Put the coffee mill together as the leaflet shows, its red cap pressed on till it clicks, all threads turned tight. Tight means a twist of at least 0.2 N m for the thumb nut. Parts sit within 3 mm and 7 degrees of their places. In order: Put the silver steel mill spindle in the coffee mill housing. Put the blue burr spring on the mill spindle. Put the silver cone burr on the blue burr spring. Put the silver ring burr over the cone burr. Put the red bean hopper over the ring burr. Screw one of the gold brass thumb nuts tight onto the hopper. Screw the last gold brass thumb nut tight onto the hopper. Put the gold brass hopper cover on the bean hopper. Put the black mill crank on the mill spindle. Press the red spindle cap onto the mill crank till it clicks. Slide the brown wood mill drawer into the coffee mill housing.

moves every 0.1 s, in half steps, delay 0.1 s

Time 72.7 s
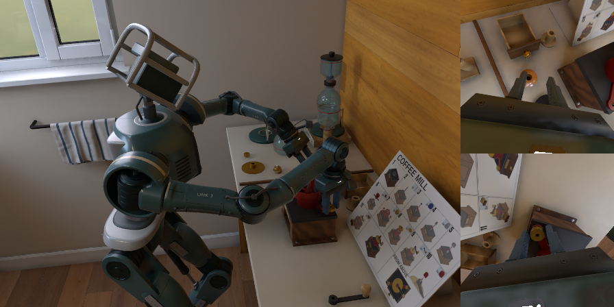C530 R566707509501600500424500435035e504668470 L563709574553577466447499415040e489674653

R500500500500394500500
R500502500500394500500e500500500
R500500500499394498500
R498500501499394498500
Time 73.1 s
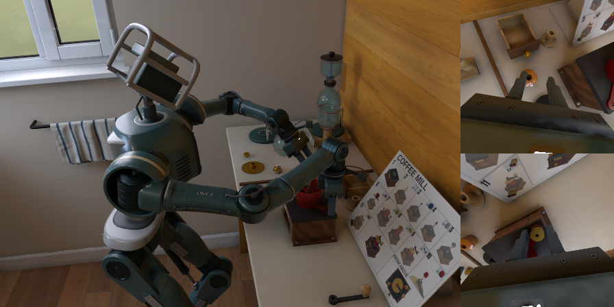C530 R567707509501600501493501400035e504667469 L563709574553577466447499415040e489674653

R499500498498396501500
R500500500498396501500
R501500502500394500500
R500500500500394500500
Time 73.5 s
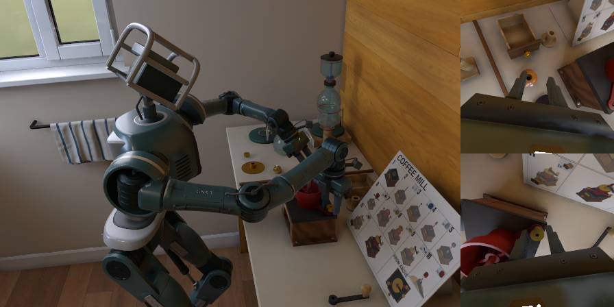C530 R566707509501600500564499424035e504665468 L563709574553577466447499415040e489674653

R500500500500394500500
R500500500499394498500
R500500500499394498500
R500500500500394500500
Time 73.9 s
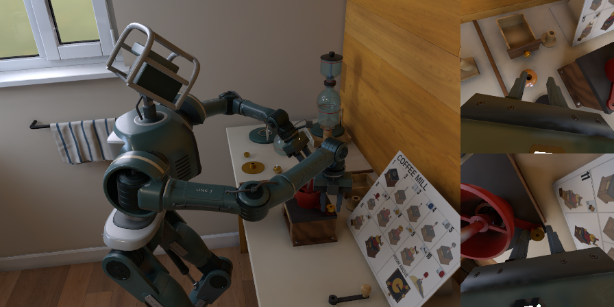C530 R566707509501600500600499491035e504663467 L563709574553577466447499415040e489674653

R500500500498394501500
R500500500498394501500
R500500500500394500500e500500500
R500500500500394500500
